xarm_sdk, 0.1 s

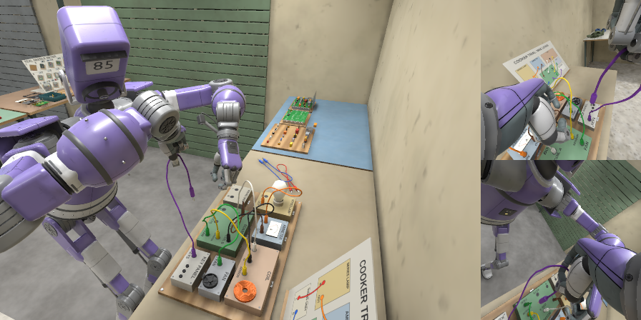R 374 -53 321, 10 17 -98, -50 86 10, 0, tips 17 40 106, 19 50 107, 6 45 63, -10 43 56. L 457 8 224, -25 -27 -93, -73 68 0, 13, tips 17 -27 107, 17 -67 108, 7 -44 74, -10 -40 66. Base. Camera 744 -580 694, -30 81 -50, 94 35 1
right.set_servo_cartesian([373.8, -53.4, 321.0, 174.3, 10.1, -150.6])
right.set_gripper_position(0)
right.move_thumb(17.2, 40.1, 106.3)
right.move_index(19.4, 49.8, 107.4)
right.move_middle(6.3, 45.2, 63.0)
right.move_ring(-9.9, 42.8, 56.2)
left.set_servo_cartesian([457.0, 8.2, 224.5, -179.9, -21.8, -133.1])
left.set_gripper_position(118)
left.move_thumb(17.4, -27.0, 106.9)
left.move_index(17.2, -67.2, 107.7)
left.move_middle(6.6, -43.6, 73.9)
left.move_ring(-10.2, -40.1, 65.8)
base.move(0.0, 0.0, 0.0)

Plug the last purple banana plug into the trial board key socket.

right.set_servo_cartesian([373.8, -53.4, 321.1, 174.3, 10.2, -150.7])
right.move_thumb(18.4, 49.6, 101.1)
right.move_index(21.4, 40.8, 101.5)
right.move_middle(6.3, 45.2, 62.9)
right.move_ring(-9.8, 42.8, 56.2)
left.set_servo_cartesian([456.8, 8.0, 224.5, -179.9, -21.8, -133.1])
left.set_gripper_position(119)
left.move_thumb(17.3, -26.8, 106.9)
left.move_index(17.4, -66.3, 107.4)
left.move_middle(6.3, -43.2, 73.3)
left.move_ring(-10.4, -39.9, 66.2)
